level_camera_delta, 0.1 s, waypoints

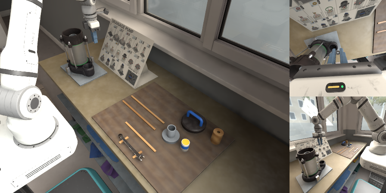R -284 554 1061, 0 100 0, 52 0 -85, 12. Base. Camera 809, 0 68 73, 100 1 0

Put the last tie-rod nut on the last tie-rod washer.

R451481560500498500496 B500500500
